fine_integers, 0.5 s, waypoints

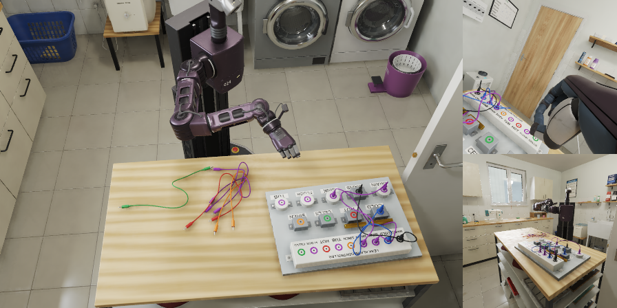R 630 -168 294, 52 15 -84, 82 -35 45, 0, tips 14 34 90, 16 43 91, 6 36 57, -8 35 51, -18 33 46. Base. Camera 1131 -888 1427, -46 40 -79, 68 73 -3
62972,-16781,29402,23017,16672,7797,0,1442,3419,9035,1593,4328,9148,556,3642,5748,-843,3490,5116,-1834,3346,4597,0,0,0

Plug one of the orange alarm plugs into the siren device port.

62814,-17223,29440,23034,16673,7873,0,1536,3527,8942,1630,4094,8991,552,3641,5819,-846,3497,5111,-1789,3351,4672,-19,-29,4
